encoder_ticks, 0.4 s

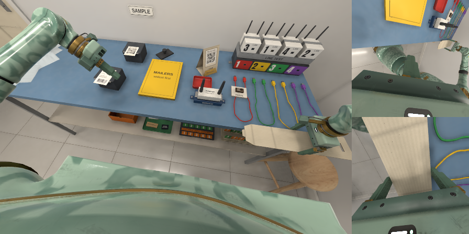R joints 40 76 -57 95 -128 81 -96, 395 -486 836, 1 0 -100, 100 1 1, 103. L joints 56 61 -44 88 144 -107 50, 475 311 1006, -5 -64 -77, -5 -77 64, 0. Torso joints 346. Base. Camera 128 11 1365, 48 8 -87, 16 -99 0
2504,2913,1405,3125,592,2974,955,103,2687,2742,1552,3047,3682,834,2614,0,346,0,0,2048

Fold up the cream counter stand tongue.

2539,2837,1385,3222,488,3059,1091,100,2686,2742,1552,3047,3682,835,2614,0,346,0,0,2048
